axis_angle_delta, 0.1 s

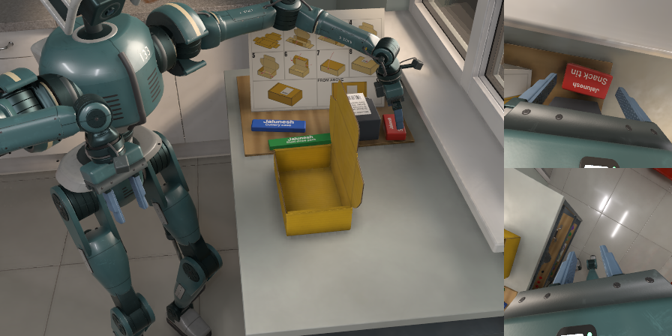R 380 -198 281, 26 -1 -96, -1 -100 1, 44. L 429 673 73, 16 16 -97, 72 -69 1, 110. Base. Camera 1143 -584 1056, -56 52 -64, 71 70 -5

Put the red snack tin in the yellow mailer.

right position: 0.0 0.0 0.0
left position: 0.0 0.0 -0.7; rotation: 0.18 0.02 -0.98 4.5
base: 0.0 0.0 0.0
